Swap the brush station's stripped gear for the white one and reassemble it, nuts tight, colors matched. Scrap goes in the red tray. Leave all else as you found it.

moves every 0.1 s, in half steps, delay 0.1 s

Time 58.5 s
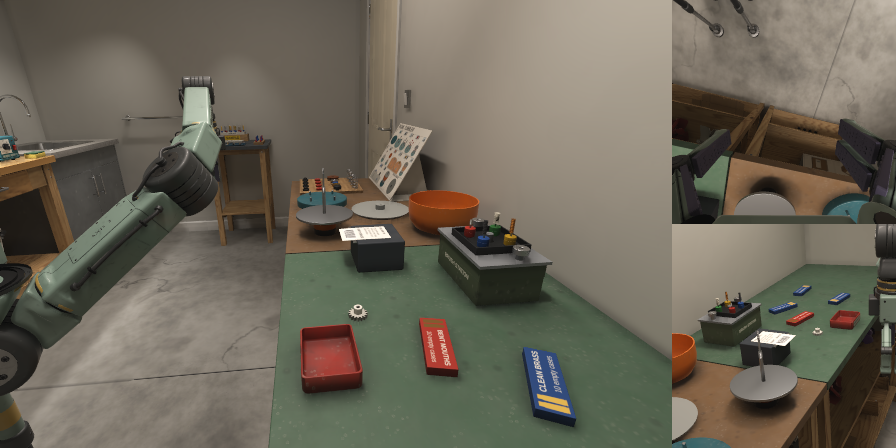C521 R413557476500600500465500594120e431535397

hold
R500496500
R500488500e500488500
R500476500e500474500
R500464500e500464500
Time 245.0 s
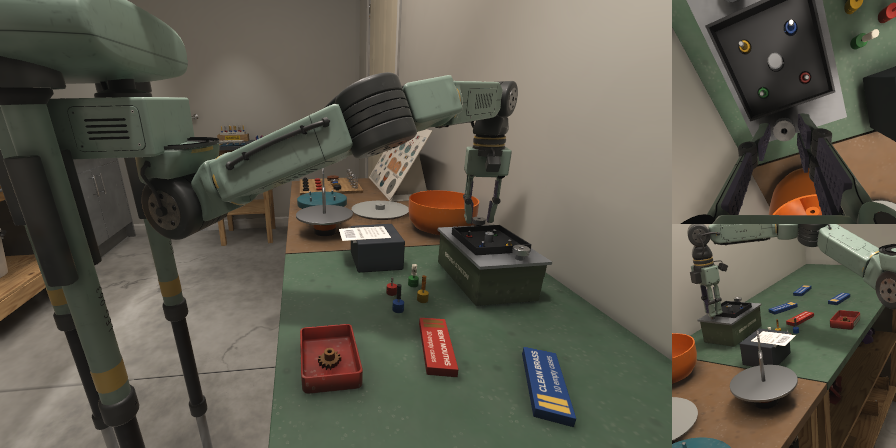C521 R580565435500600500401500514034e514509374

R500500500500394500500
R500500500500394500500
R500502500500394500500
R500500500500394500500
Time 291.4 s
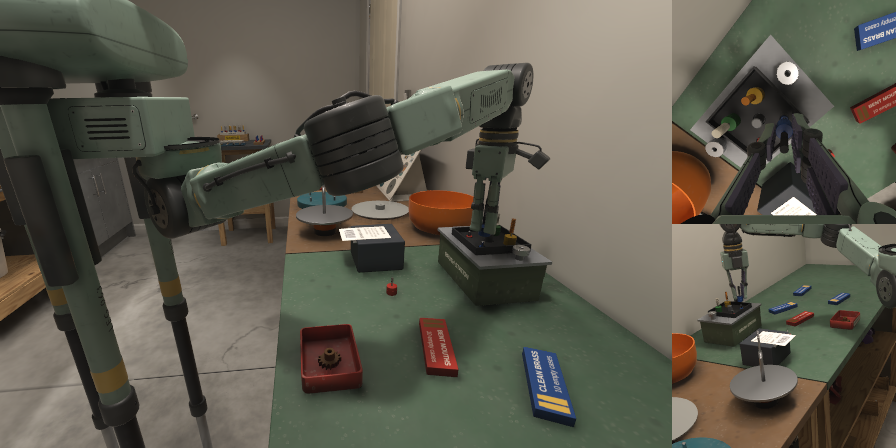C521 R572560407500600500438500422019e505515349

R500526500
R500522502
R500528502
R502534502
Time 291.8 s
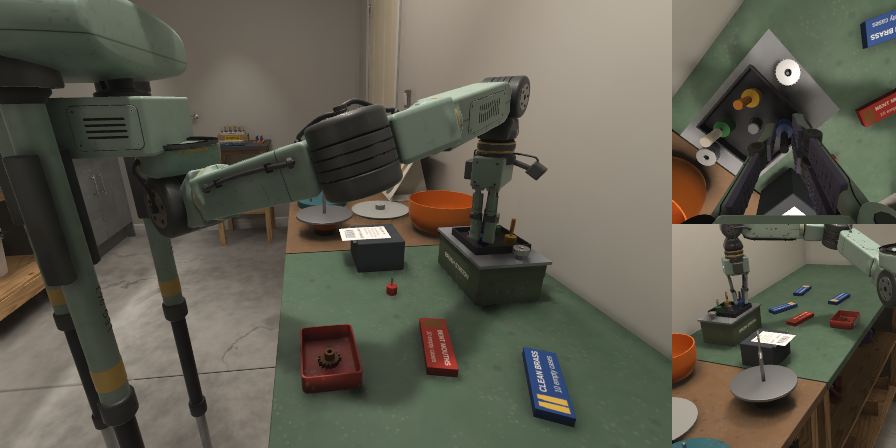C521 R572564407501600500438500422019e505517348

R502540500
hold
hold
R502522502
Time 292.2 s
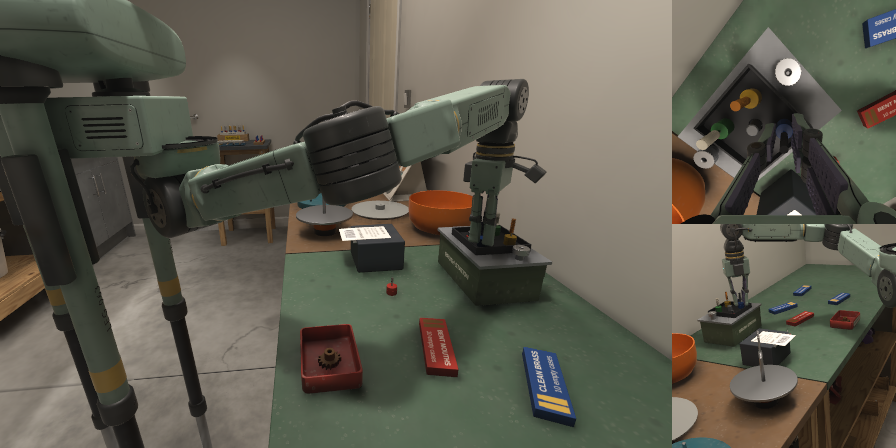C521 R572565407501600500438501422019e505518347

R502512502
R502504502
R500498502
hold
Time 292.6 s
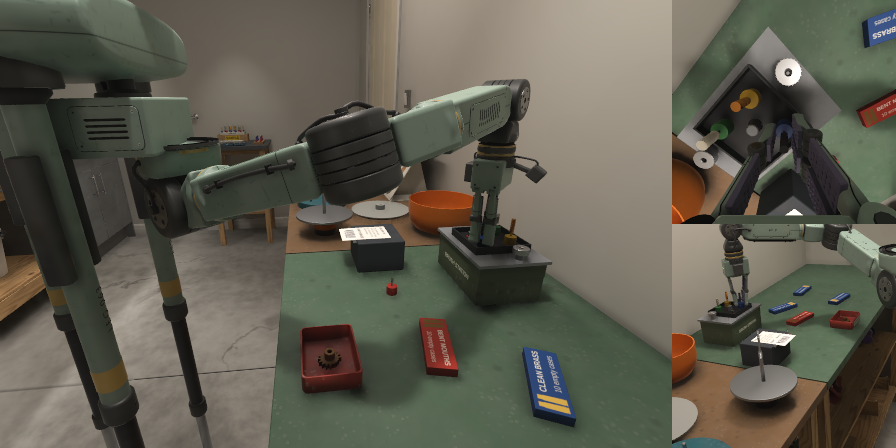C521 R572565407500600500438500422019e505518348

R500496502
hold
hold
R500496502500500500511
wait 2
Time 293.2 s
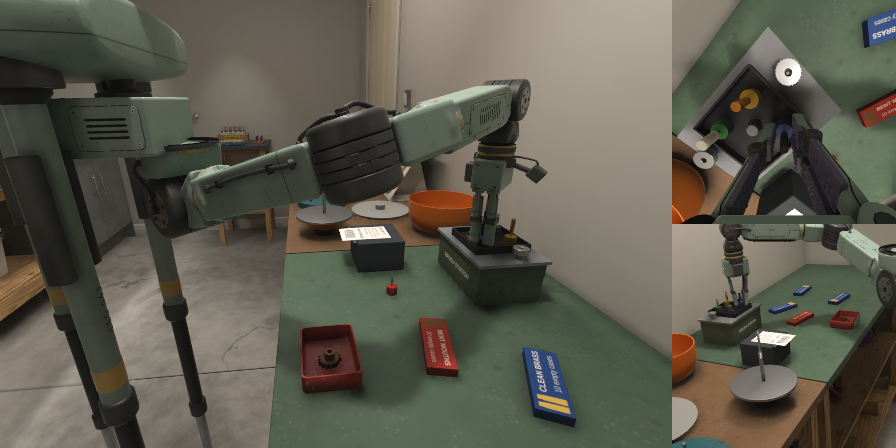C521 R572565407500600500438500422021e505517348

hold
hold
hold
R500488500
R500464500
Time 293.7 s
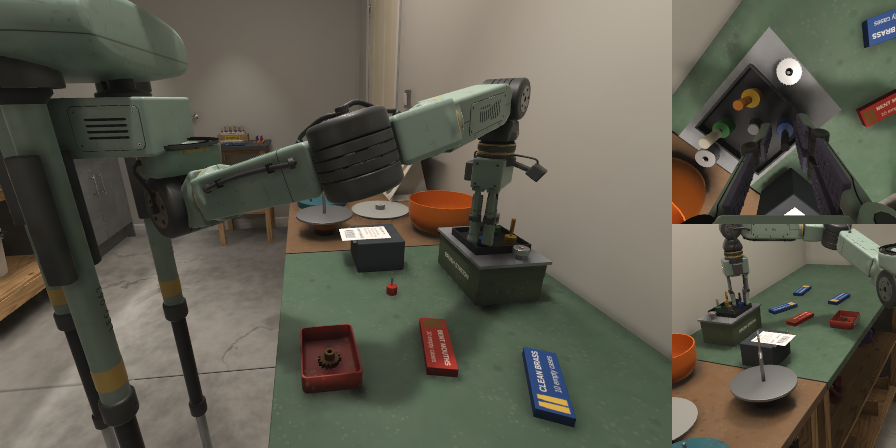C521 R572565407500600500438500422031e505517348

R500432500
R496408498
R474412497e484464502
R437440495
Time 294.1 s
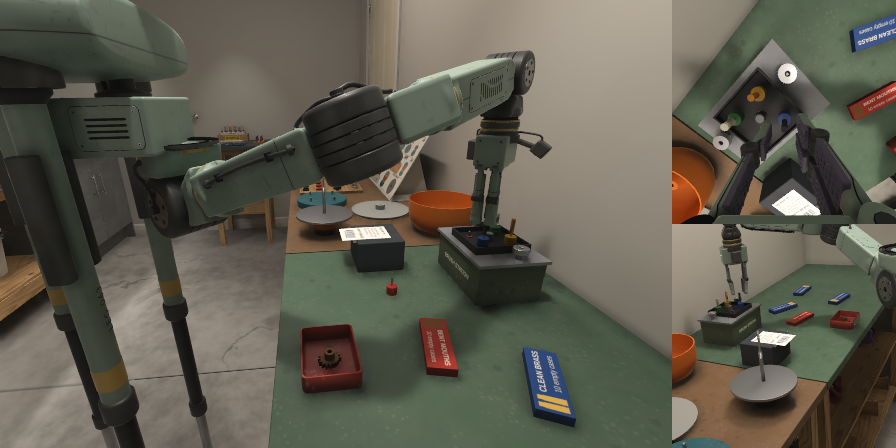C521 R571552407500600500438500422031e504511350

R411482494
R405522492
R407550494
R409564494
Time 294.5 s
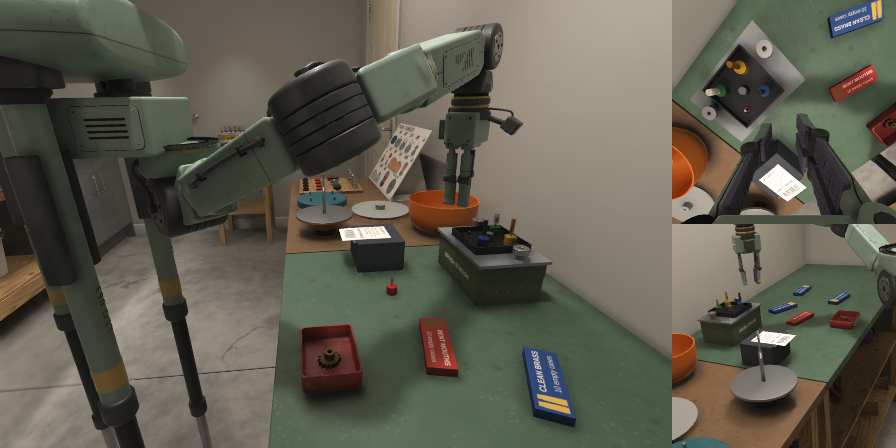C521 R555546406501600500438500422031e496508341

R409572494
R411572494
R423574494e469538457
R437582497
